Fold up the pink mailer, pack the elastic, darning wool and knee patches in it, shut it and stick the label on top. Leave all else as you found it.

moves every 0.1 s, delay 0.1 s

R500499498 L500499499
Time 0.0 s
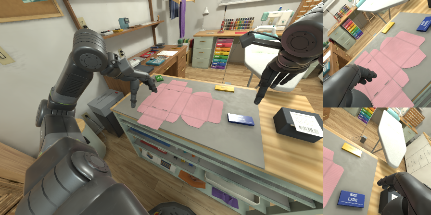C542 R580560328500600500564500577096t515488623i521606624m504606625r487607622l472604602e601545247 L478562337500600500436500423096t515512623i521394624m504394625r487393622l472396602e399560317 E541535

B501504503
B504513512
B507525523
B511537534
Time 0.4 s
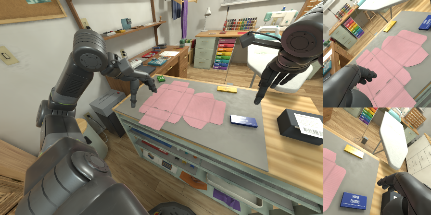C542 R580560329499600500564500577096t515488623i521606624m504606625r487607622l472604602e601545246 L477562338500600500436500423096t515512623i521394624m504394625r487393622l472396602e399561319 E541535

B513546542
B514553549
L499499499 B515556551
B515556551
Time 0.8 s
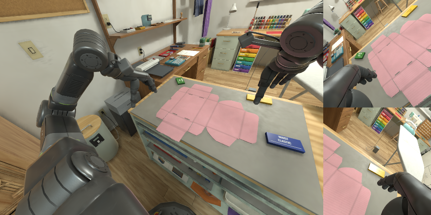C542 R580561328500600500564501577096t515488623i521606624m504606625r487607622l472604602e603545242 L477563337500600500436500423096t515512623i521394624m504394625r487393622l472396602e402561316 E541535

B513552548
B512545542
B510536533
B507525523
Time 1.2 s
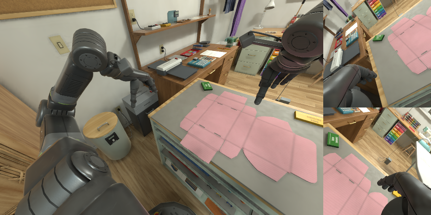C542 R581560328500600499564500577096t515488623i521606624m504606625r487607622l472604602e603545242 L478563336500600500436500423096t515512623i521394624m504394625r487393622l472396602e402560316 E541535

R503499497 B503512512
hold
hold
hold
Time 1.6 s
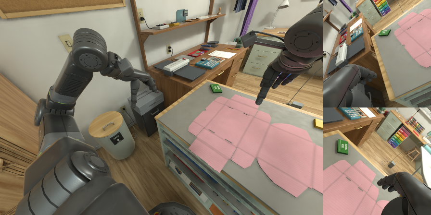C542 R581560327500600500564500577096t515488623i521606624m504606625r487607622l472604602e602545246 L478562336500600500436500423096t515512623i521394624m504394625r487393622l472396602e399559317 E541535

hold
hold
hold
hold
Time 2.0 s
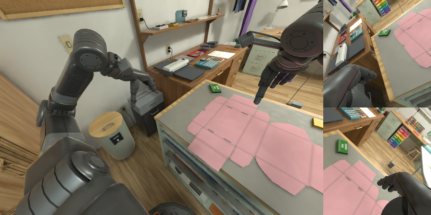C542 R580560328500600500564500577096t515488623i521606624m504606625r487607622l472604602e601545246 L478563337500600500436500423096t515512623i521394624m504394625r487393622l472396602e399560317 E541535

hold
hold
hold
hold
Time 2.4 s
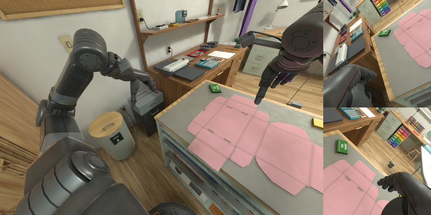C542 R581560328500600500564500577096t515488623i521606624m504606625r487607622l472604602e601545247 L478562337500600500436500423096t515512623i521394624m504394625r487393622l472396602e399560317 E541535

E489501
E463503
E429505
E397507
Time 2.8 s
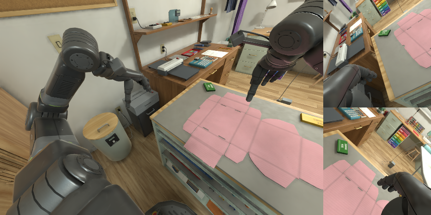C543 R572560334500600500558500582096t515488623i521606624m504606625r487607622l472604602e599545254 L469562335500600500442500418096t515512623i521394624m504394625r487393622l472396602e392560309 E536536

E375508
E368509
E377508
E402507
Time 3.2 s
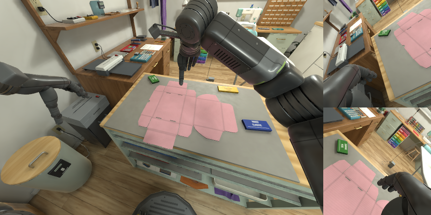C547 R512559355500600500511500599096t515488623i521606624m504606625r487607622l472604602e574543298 L422561306500600500489500401096t515512623i521394624m504394625r487393622l472396602e367558246 E507538

E438504
hold
hold
hold
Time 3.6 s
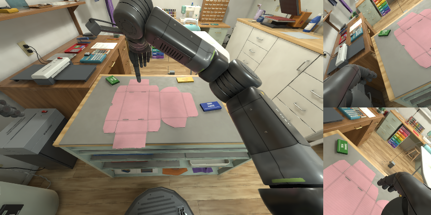C548 R479558354500600500485500599096t515488623i521606624m504606625r487607622l472604602e554543315 L404560282500600500515500401096t515512623i521394624m504394625r487393622l472396602e367558210 E492539

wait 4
Lt514491502i501494498m500497500
Lt545465498i502482491m500486497r499494498l499499499
Lt560434481i504473484m500477494r498484493l497496498
Lt543413461i505469477m500465485r496469482l493489492
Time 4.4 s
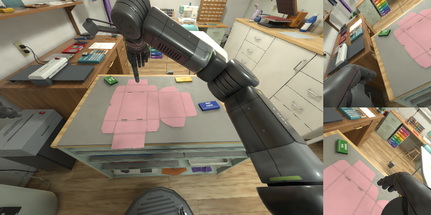C548 R477558353500600500483500599096t515488623i521606624m504606625r487607622l472604602e552543316 L404560281500600500517500401096t531503625i522389622m504390625r487392621l472396602e367558208 E491539

Lt504416453i504480483m500470483r496475485l489481483
Lt481443466i502490490r497479484l491487487
Lt479471482i501495495m500489489r498489490l495493492
Lt488491495l498497496
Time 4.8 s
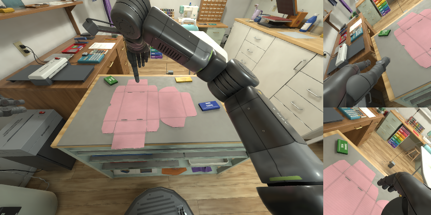C548 R477558353500600500483500599096t515488623i521606624m504606625r487607622l472604602e552543316 L404560281500600500517500401040t574414584i526362604m504355610r483363606l464383593e367558208 E491539

Lt494498500
Rt514509502i501506498m500502500 Lt497499501i500497496
Rt545536498i502518491m500514497r499507498l499501499 Li500497496
Rt560566481i504527484m500523494r498516493l497504498 Ll499496495
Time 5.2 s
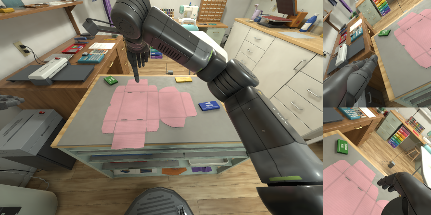C548 R477558353500600500483500599096t517489624i521606624m504607625r487607622l472604602e552543316 L404560281500600500517500401029t556397575i527359600m504347602r482355598l461381590e367558208 E491539

Rt543587461i505531477m500535485r496531482l493511492
Rt504584453i504521483m500530483r496525484l489519483
Rt481557466r497521484l491513487
Ri500504495m501511490r498511490l495507492
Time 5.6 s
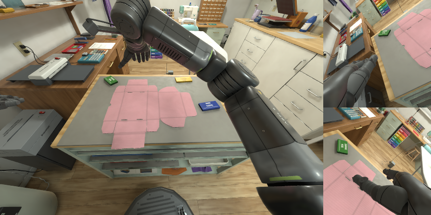C548 R477558353500600500483500599049t579576590i526638604m504642613r484634607l466614596e552543316 L404560281500600500517500401028t556396575i527359600m504347602r482355598l461379588e367558208 E491539

Rt489508497i500503496l498503496
Rt494503499m500504496
Rm500502498 L501499500
L500499504500500498500
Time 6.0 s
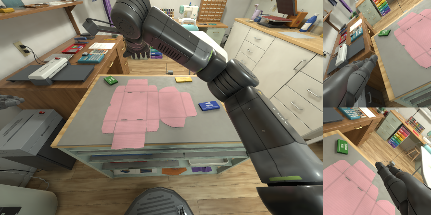C548 R477558353500600500483500599029t558603575i527643598m505652603r482645598l461619590e552543316 L404560281500600500517500401028t556396575i527359600m504347602r482355598l461379588e367558208 E491539

Rl500501498 L498500509501500495500e500510504
Rl499504495 L496502515502500491500e501517508
L495504522502501489500e501521512
Rl499504495 L494506529502501487500e502519516
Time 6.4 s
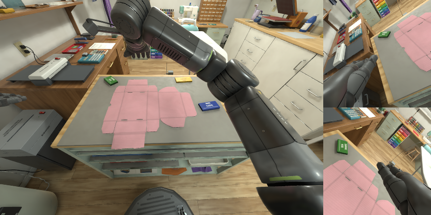C548 R477558353500600500483500599029t555604574i527643597m504654602r482645597l461619590e552543316 L403561284507600501517500401028t556396575i527359600m504347602r482355598l461379588e367561210 E491539

L495507534502501487500e503520521
L496510539502502486500e504522524
L498513544503502486500e506521528
L501516548502502487500e507520531
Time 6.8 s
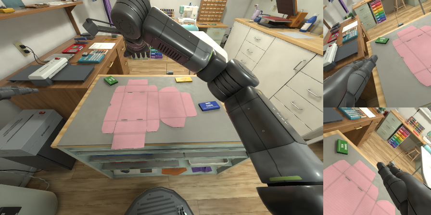C548 R477558353500600500483500599029t555604574i527643597m504654602r482645597l461620588e553543316 L401564297525597503515499401028t556396575i527359600m504347602r482355598l461379588e368568217 E491539

L505517549502503489500e508516533
L509517550501503491500e508511535
L511517548501503494500e509507534
L513516544501503496500e509504532
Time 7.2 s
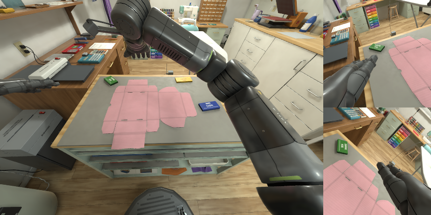C548 R477558353500600500483500599029t555604574i527643597m504654602r482645597l461620588e553543316 L402570314539592503511499401028t556396575i527359600m504347602r482355598l461379588e371574230 E491539

L514515539501503498500e509501528
L513513533501502499500e508500525
L511509526501502500500e507498520
L509506518e505498514
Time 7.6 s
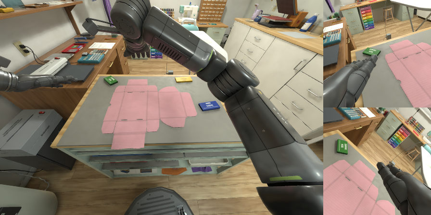C548 R477558353500600500483500599029t555604574i527643597m504654602r482645597l461620588e553543315 L407577333544590501506498400028t556396575i527359600m504347602r482355598l461379588e374575242 E491539

L506503511e503498509
hold
hold
L501498499
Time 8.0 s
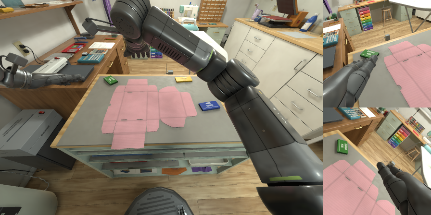C548 R477558353500600500483500599029t555604574i527643597m504654602r482645597l461620588e552542315 L409580338544590501505499400028t556396575i527359600m504347602r482355598l461379588e376574246 E491539

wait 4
L502497498
hold
hold
hold
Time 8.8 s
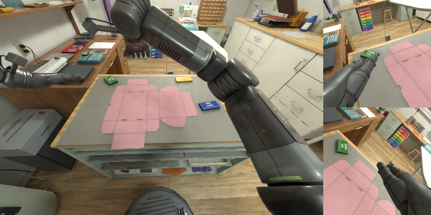C548 R477558353500600500483500599029t555604574i527643597m504654602r482645597l461620588e552542315 L409579338544590501505499400028t556396575i527359600m504347602r482355598l461379588e376574246 E491539

R509502490500493500500e516497500 L514500517501503506500
R516506481499485499500e531498500 L527501534501506512500
R522509477498481499500e535505500 L537503545501508515500
R522511477498481499500 L537506546502508515500
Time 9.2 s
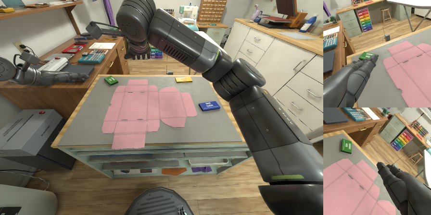C548 R480559350501600500474500597029t555604574i527643597m504654602r482645597l461620589e559542316 L414580345538593500501500400028t555396575i527359600m504347602r482355598l461379588e380574254 E491539

R519510476498481498500 L534510544502508515500
R518509474499480498500 L533514543502508514500
R519510475498481498500 L532520541502507514500
R520511476498481499500 L530526538502506513500
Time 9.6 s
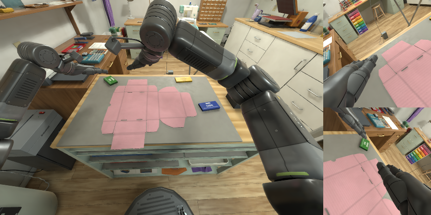C548 R486563342503600498453503588029t555604574i527643597m504654602r482645597l461620589e570547315 L424583360521598498491500400028t555396575i527359600m504347602r482355598l461379588e392571272 E491539

R520512476498481499500 L526534533503505511500
R520513476498481498500 L521541527502505509500
R519514475498481498500 L515548519502503507500
R519515475498481498500 L509549511501502504500
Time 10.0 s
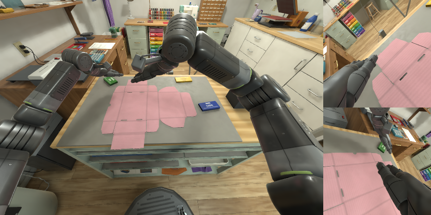C548 R495569331506600497429506570029t555604574i527643597m504654602r482645597l461620589e580553313 L435597376503600499482500402028t555396575i527359600m504347602r482355598l461379588e405572282 E491539

R519516475498481499500 L503534504501501502500
R519517476498481499500
R519519476498481498500 L500500500
R519522475498481498500e520520488
